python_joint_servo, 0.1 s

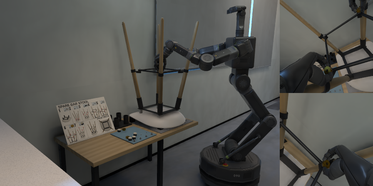R joints 74 15 -53 63 24 -94 60, 665 -172 1047, 0 -3 -100, 86 -50 2, 20, tips 10 30 123, 24 61 124, 6 70 126, -10 42 57, -21 41 52. L joints 68 25 -44 74 52 -81 6, 632 169 1047, -1 4 -100, -91 42 3, 19, tips 22 -31 123, 24 -66 125, 6 -66 124, -9 -40 60, -21 -40 54. Torso joints 345. Base. Camera 554 2114 1266, 12 -97 -21, -99 -13 0
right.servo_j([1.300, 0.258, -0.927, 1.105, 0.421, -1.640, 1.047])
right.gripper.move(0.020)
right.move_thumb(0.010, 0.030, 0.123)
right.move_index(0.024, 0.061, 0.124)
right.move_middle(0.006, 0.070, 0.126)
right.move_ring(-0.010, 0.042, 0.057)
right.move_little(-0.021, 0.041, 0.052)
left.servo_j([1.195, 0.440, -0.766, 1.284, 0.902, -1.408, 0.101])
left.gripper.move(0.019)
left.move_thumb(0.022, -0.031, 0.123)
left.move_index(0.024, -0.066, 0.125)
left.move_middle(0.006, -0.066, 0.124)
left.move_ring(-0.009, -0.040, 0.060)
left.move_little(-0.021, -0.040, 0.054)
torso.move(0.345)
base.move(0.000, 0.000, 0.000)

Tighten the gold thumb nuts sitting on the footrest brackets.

right.servo_j([1.302, 0.258, -0.929, 1.099, 0.411, -1.652, 1.060])
right.gripper.move(0.022)
right.move_thumb(0.011, 0.029, 0.123)
right.move_index(0.024, 0.063, 0.124)
right.move_middle(0.006, 0.070, 0.125)
right.move_ring(-0.010, 0.042, 0.058)
right.move_little(-0.021, 0.040, 0.053)
left.servo_j([1.192, 0.442, -0.764, 1.290, 0.902, -1.403, 0.094])
left.gripper.move(0.023)
left.move_thumb(0.018, -0.029, 0.123)
left.move_index(0.024, -0.068, 0.125)
left.move_middle(0.006, -0.067, 0.124)
left.move_ring(-0.010, -0.040, 0.061)
left.move_little(-0.021, -0.040, 0.055)
